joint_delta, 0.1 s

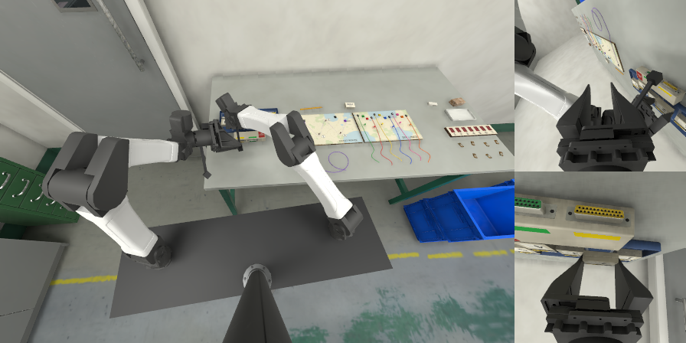R joints 34 64 52 23 117 27, 613 2 39, 73 -5 -68, 6 100 0, 54. L joints 19 20 125 -28 34 43, 398 14 169, 19 -95 -25, 36 30 -88, 36. Camera 16 -9 706, 44 -6 -89, -14 -99 0

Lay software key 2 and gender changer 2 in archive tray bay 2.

R500504494502502502490 L500500500500500500499
